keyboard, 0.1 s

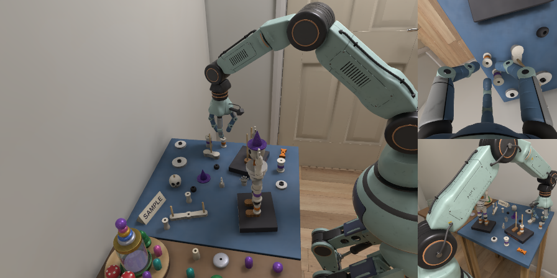R -3 670 972, 0 100 0, -94 0 -35, 34, tips 0 -25 146, 22 12 147, -21 12 147. Base. Camera 1549, -5 59 81, 100 8 0

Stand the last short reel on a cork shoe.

> f4
